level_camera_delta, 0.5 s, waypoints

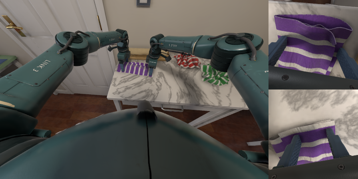R 120 442 478, 0 100 3, -25 3 -97, 50. L -70 444 547, 1 100 2, 24 -2 97, 97. Base. Head 6 54. Camera 1300, 0 81 58, 100 0 0

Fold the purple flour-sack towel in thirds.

R501488500500500500500 L500489502501500500499 B500500500 E500500
